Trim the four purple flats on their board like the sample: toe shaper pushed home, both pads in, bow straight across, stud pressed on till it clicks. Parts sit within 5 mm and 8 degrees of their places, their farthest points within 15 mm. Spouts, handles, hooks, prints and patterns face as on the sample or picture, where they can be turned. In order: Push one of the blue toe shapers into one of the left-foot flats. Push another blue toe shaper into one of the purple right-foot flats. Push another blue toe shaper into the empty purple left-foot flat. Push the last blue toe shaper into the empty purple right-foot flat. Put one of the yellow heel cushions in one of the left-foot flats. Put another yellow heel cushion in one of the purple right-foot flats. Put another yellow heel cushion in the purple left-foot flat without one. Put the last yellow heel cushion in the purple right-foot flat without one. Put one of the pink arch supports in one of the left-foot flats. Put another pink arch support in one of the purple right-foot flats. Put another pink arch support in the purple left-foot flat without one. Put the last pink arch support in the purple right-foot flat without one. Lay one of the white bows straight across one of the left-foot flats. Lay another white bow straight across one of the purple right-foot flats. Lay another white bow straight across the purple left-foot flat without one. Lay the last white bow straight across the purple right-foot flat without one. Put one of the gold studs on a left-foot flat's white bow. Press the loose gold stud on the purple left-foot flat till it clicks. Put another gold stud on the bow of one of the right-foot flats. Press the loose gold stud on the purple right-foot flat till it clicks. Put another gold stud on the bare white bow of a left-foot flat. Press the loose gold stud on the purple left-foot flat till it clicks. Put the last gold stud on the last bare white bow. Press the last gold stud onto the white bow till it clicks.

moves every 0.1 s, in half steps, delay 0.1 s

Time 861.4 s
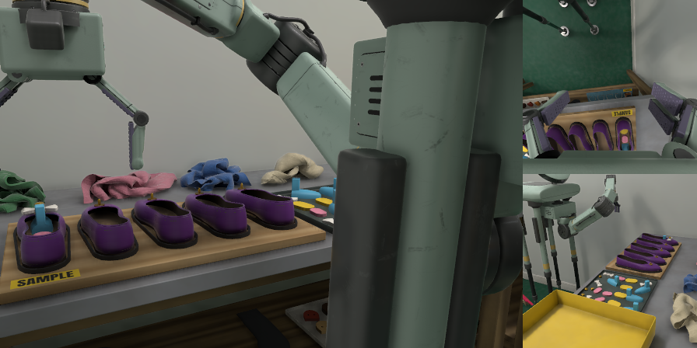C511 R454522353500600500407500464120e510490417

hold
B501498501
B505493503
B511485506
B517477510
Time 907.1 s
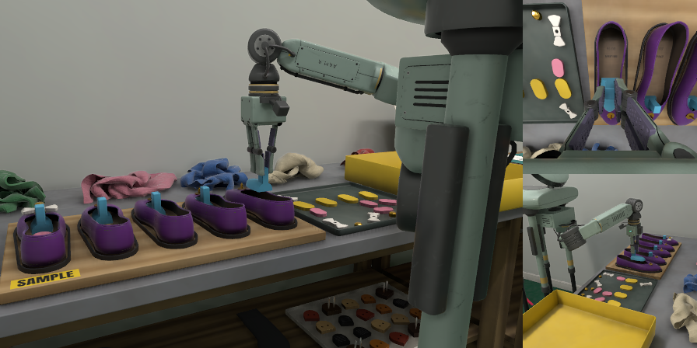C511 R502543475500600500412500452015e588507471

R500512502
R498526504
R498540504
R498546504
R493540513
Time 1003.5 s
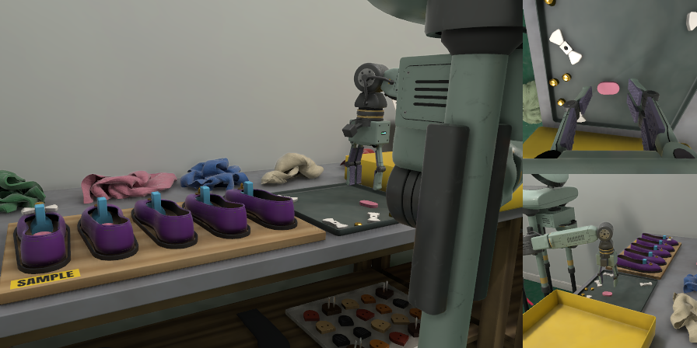C511 R566559506500600499438500578059e631513445

R509518507
R502506502
hold
hold
hold
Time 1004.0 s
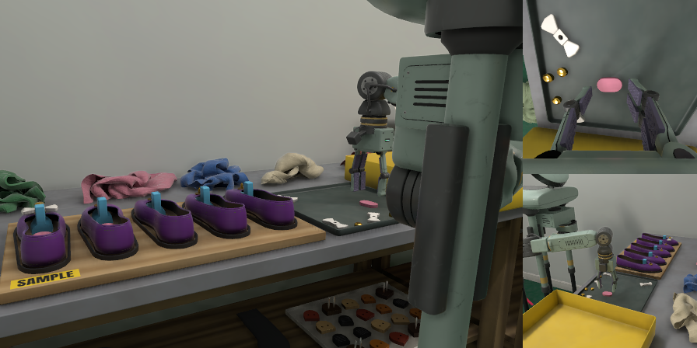C511 R568561507500600500438500578059e631514444

R500512500500498500500
R500524500
R500530500
R500526500
R500522500
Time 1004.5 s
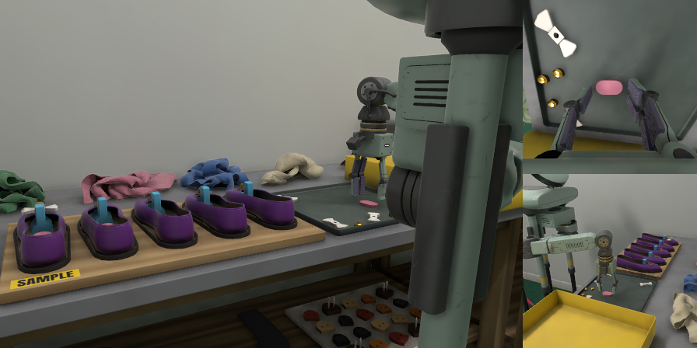C511 R568566507500600500437500578059e632517444

R500516500500500500486
R500508500
R500504500
R500502500
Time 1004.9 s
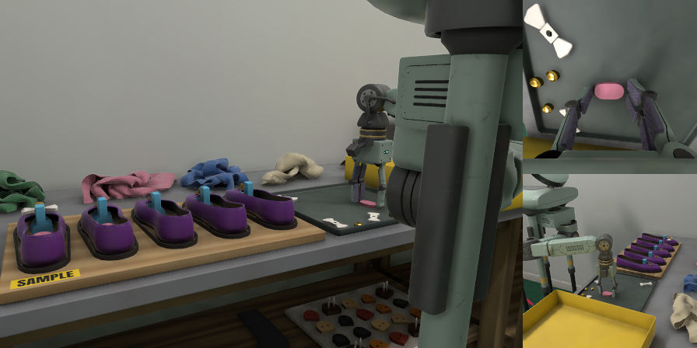C511 R568568507500600500437500578049e632518445

hold
hold
R500502500500500500496
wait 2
R500486500
R498468498
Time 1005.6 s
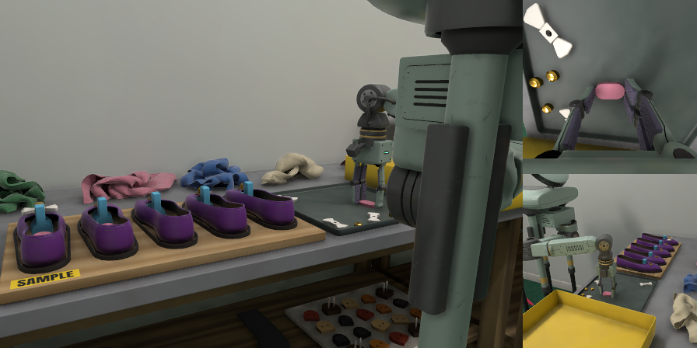C511 R568568507500600500437500578047e632517444

R487448493502500502500
R473442487504502502500
R447452473507504505500
R424466461511506507500
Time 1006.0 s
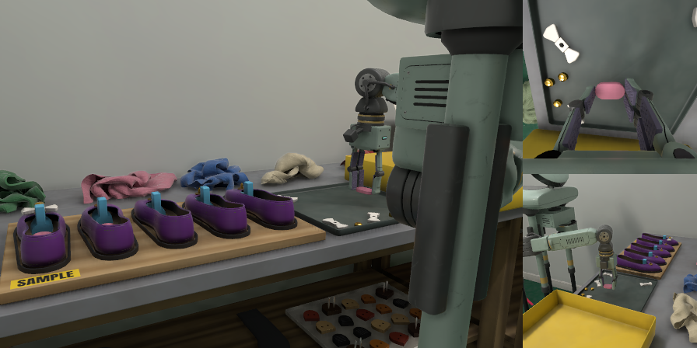C511 R562557504498600503438497579047e631512444

R407474453513506511500
R403474451513506511500
R401476449513506511500
R399474447513508511500
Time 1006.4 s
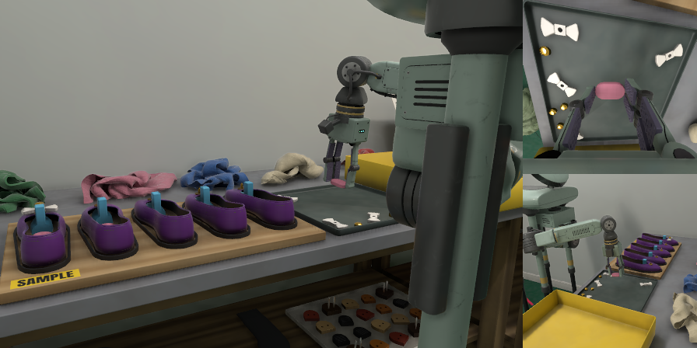C511 R543552494492599513443485580047e627508447

R399474447513508511500
R401476449513506511500
R399478449513506511500e450490543
R401480449513506511500e440500550
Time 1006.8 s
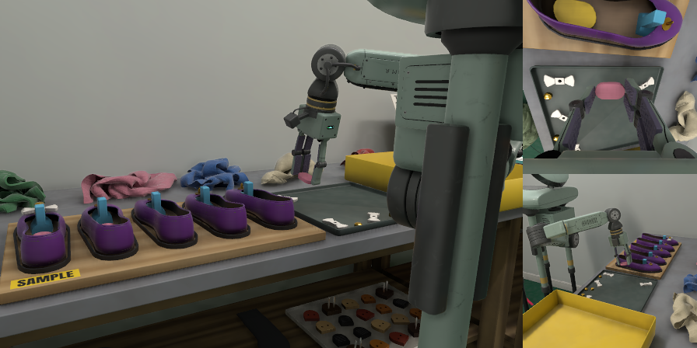C511 R522547484486596523448473581047e618502453

R403486451513508511500e431508557
R409490454513506509500e428494547
R427500467511506507500e439488534
R450512483509504505500e456506528
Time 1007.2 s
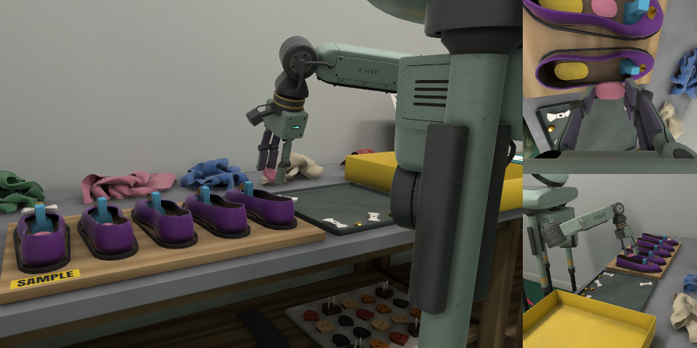C511 R503545474482593532454463581047e604501462

R478524500e479538528
R495530511e496538518
R501522510500500502500e505524508
hold
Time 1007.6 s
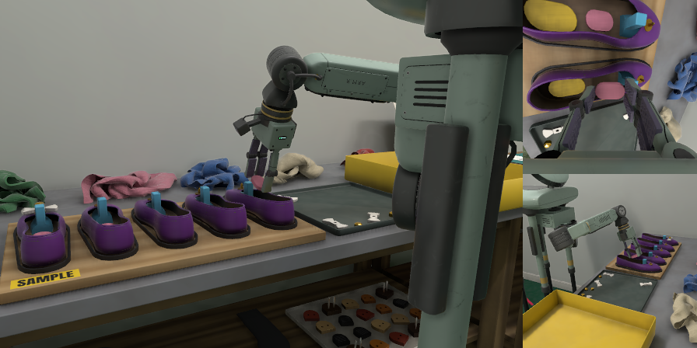C511 R501550475481592534455461580047e601507466

hold
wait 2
R500508500
R500520500
R500530500
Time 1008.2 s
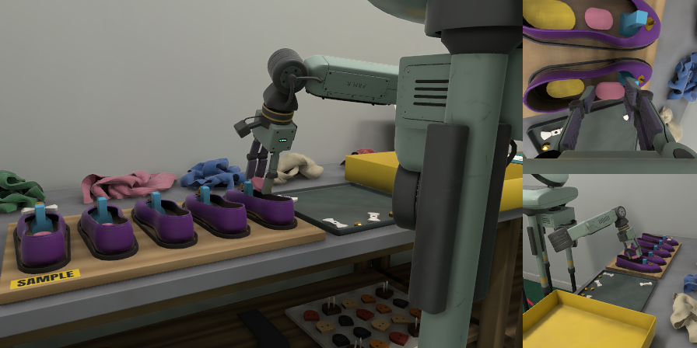C511 R501551475481592534456461580047e601508466

R500532500
R500528498
R500524498
R500514500
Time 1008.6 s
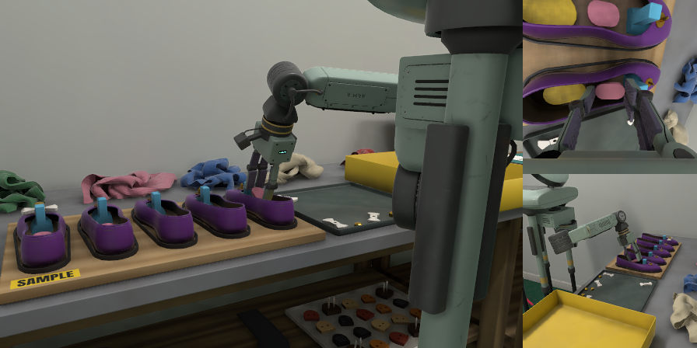C511 R501557475481592534456460580047e602510467

R500506500500500500510
R500500500500500500505
hold
hold
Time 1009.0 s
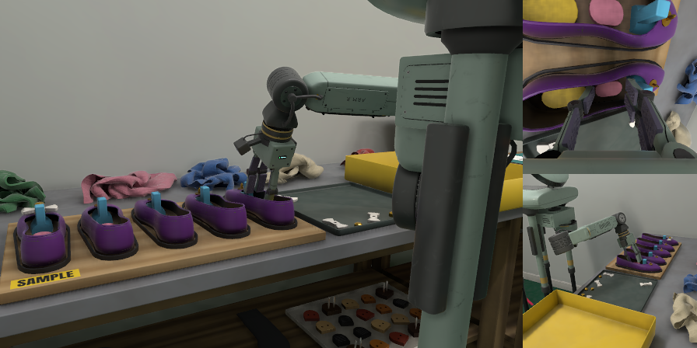C511 R501558475481592534456460580053e602510467

hold
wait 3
R500484500
R502468500500500500479
R510452501500496498500
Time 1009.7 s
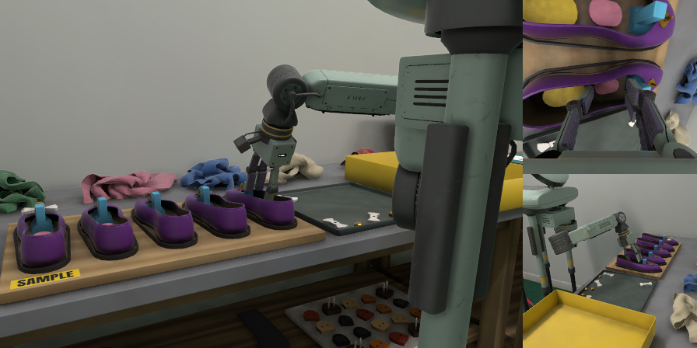C511 R501555475480592534456460580052e602509467

R522448502496492496500
R546462502491482495500
R568482502489474493500
R581498502489470491500
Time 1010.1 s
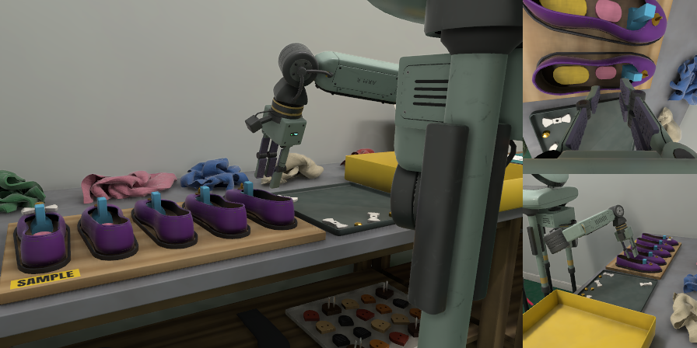C511 R510547475480594528445466576032e610511463

R585504502487468489500
R589510502487466487500
R589512502489466487500e556528459
R589516504489466485500e556508451
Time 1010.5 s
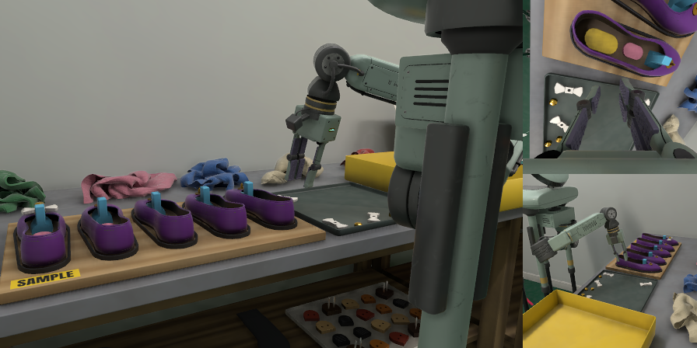C511 R527549476482597515426476563032e623519455

R589516504489466485500e555492443
R589518504491466485500e547488443
R589518502493466485500e543482442
R587518502492466483500e537468440
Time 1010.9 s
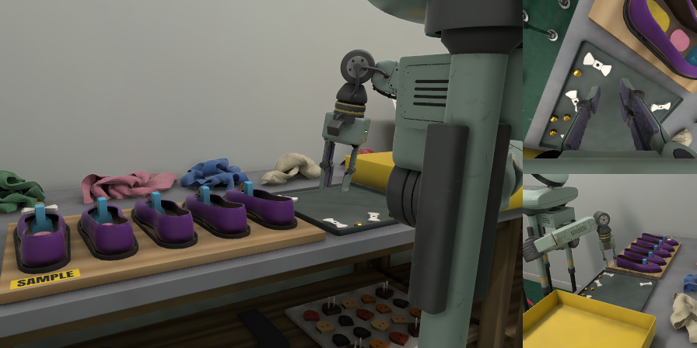C511 R546552476489599505411488544032e633518443

R587520504492468483500e530462439
R575524507495472486500e524482454
R557530511497480490500e518508474
R535536513499488492500e511518491
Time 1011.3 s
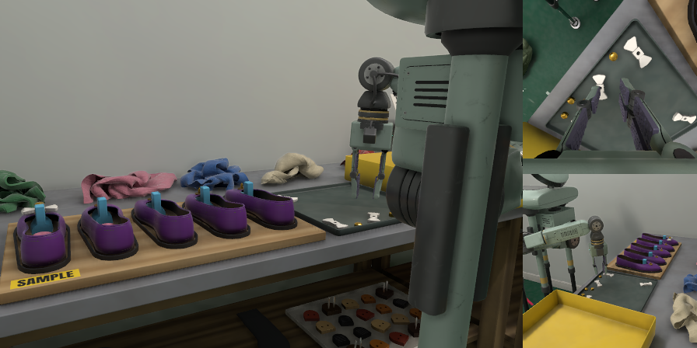C511 R561557478498600500404498526032e639514433

R517532512500494496500e504514500
R505520508
hold
hold
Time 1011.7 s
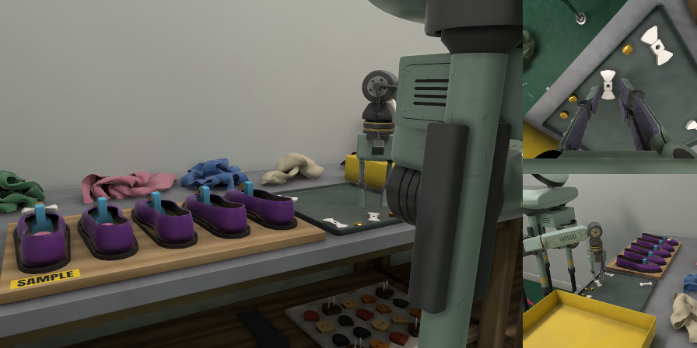C511 R563562479500600500403500524032e639517433

hold
hold
R500510502
R500522502500498500500
R500530502
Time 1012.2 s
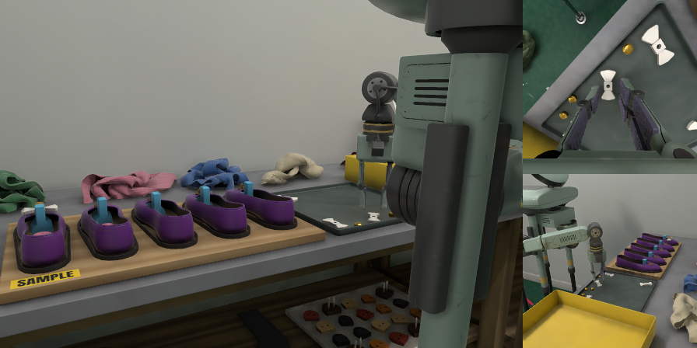C511 R563564479500600500403500523032e640518433

R500528500
R500522500
R500516500500500500485
hold
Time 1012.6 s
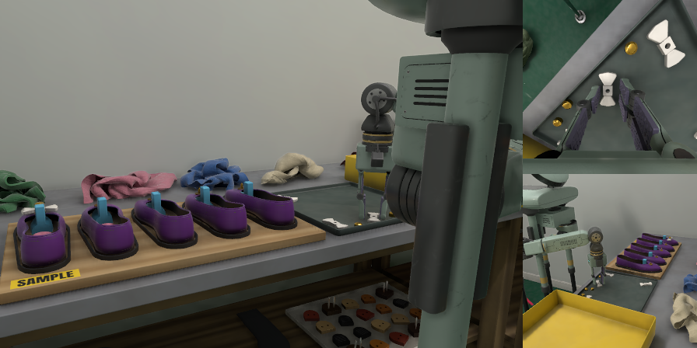C511 R563569480500600500403500523032e640520433

R500504500
hold
hold
hold
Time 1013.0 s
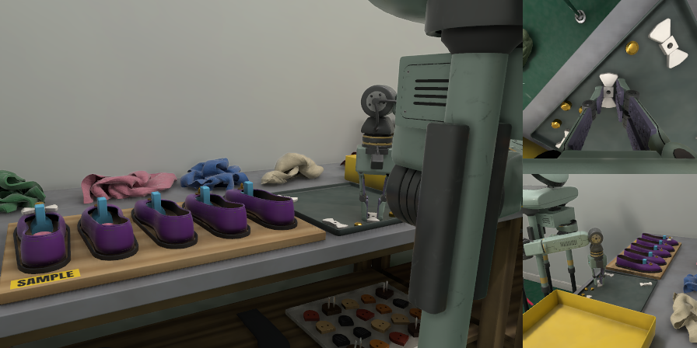C511 R563569480500600500403500523020e640520434

hold
R500484500
R498468498
R482458496500504500500
R459460496500508500500
R429462493500512500500
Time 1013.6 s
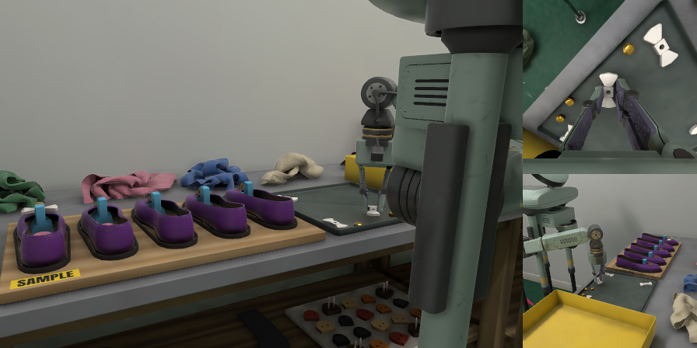C511 R561563479500600500403500525020e637515436

R405466489500516500500
R392470486500520500500
R390470484500520500500
R388470484500520502500
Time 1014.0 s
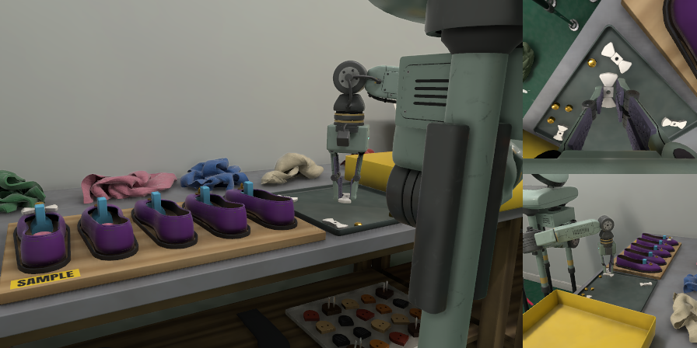C511 R542556477501600500407501536020e624505449

R388470484500520502500
R390470486500518502500e409480559
R390472486500518502500e405486555
R386478487500520502500e397496556
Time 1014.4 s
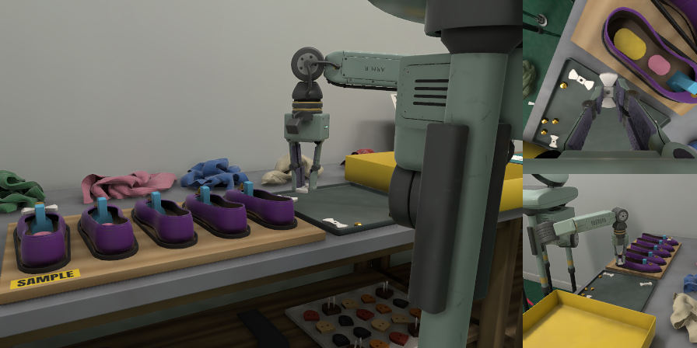C511 R519549474500600500412500548020e604499461

R388486484502520500500e392502552
R386492485502520500500
R386496487500518502500e391504534
R386494485500520502500e388512529
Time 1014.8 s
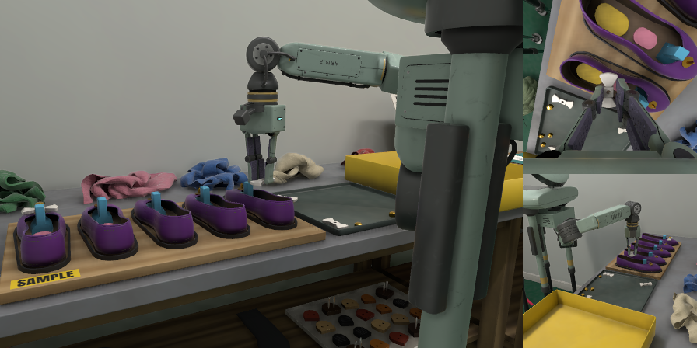C511 R496547471501600500420501560020e581499470

R386496485500520502500e387506519
R386496485502520502500
R386494485502518502500
R386494487502518502500
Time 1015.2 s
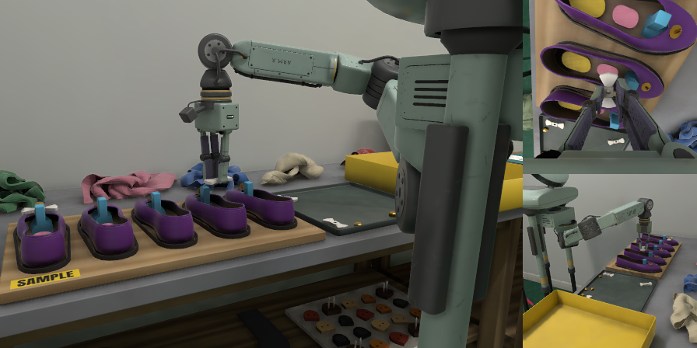C511 R472546467501600500430501571020e558498472

R386496487500518502500
R388496486500520502500
R386494487502520502500
R388494488502518502500
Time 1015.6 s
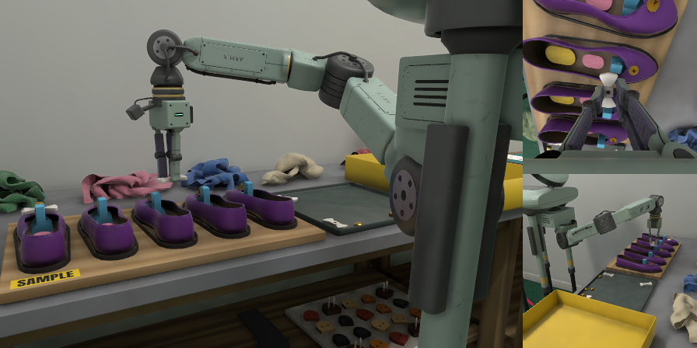C511 R449544464501600499440501580020e534498467

R390496488502518502500
R413506492500516502500
R439518496502512502500
R468530501
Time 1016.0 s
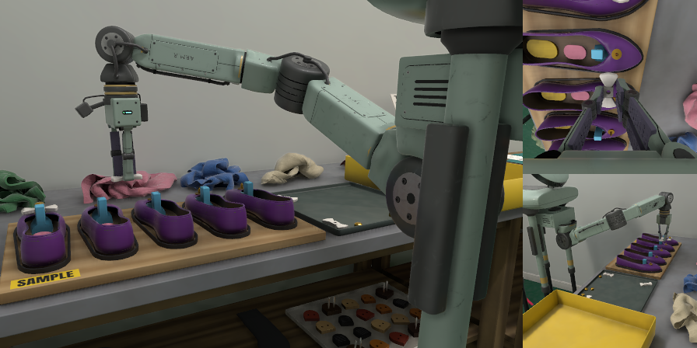C511 R428545462501600499450501587020e515501459

R490532503500502502500
R500522504
hold
hold
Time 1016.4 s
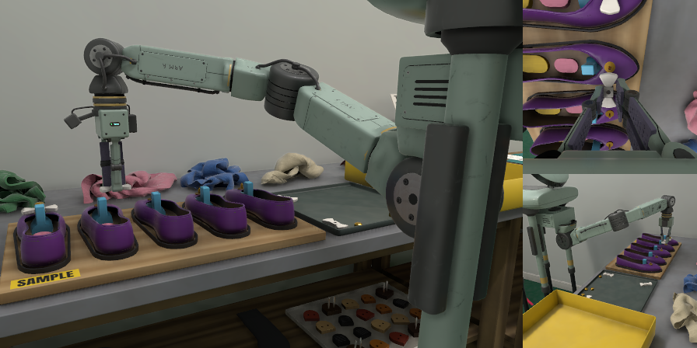C511 R426550462500600500452500588020e515503459

hold
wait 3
R491502495
R481504490
R473506487
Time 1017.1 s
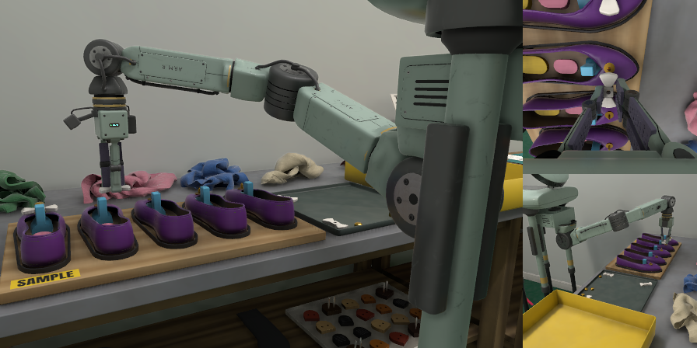C511 R424550461500600500452500588020e513503458

R470508485
R473510487
R479510490502498502500
R489514495
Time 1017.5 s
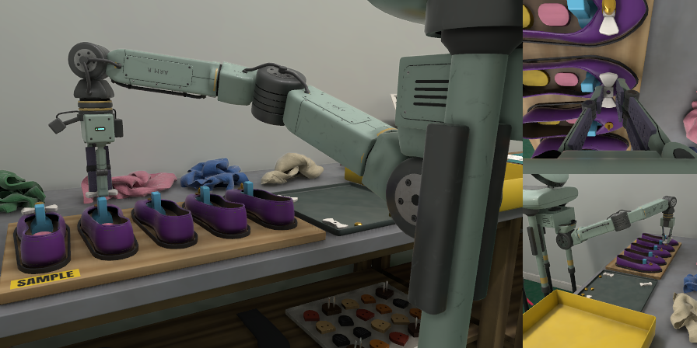C511 R419552458500600500451500587020e508505455

R496516498
R500518500
R500516500
R500510500
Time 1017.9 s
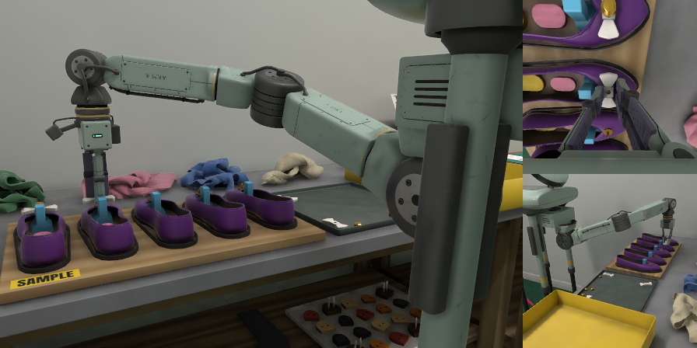C511 R418555458500600501451499587020e508506456

R500504500
hold
hold
R500500500498500500510
R500500500498500500505
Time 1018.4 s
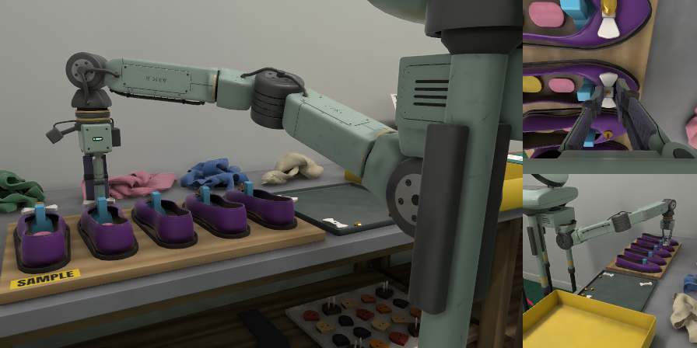C511 R418556458500600501451499587020e508507456

R500500502
hold
R500496500
R500484500
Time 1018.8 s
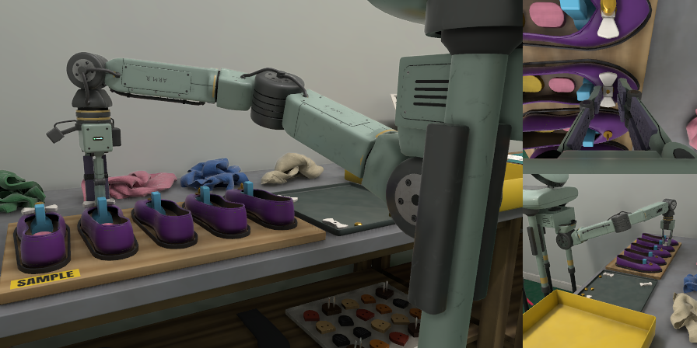C511 R418556458500600500451500587025e508507456

R502468502500502500506
R513458509500504500500
R528458517500508500500
R554472535500516500500
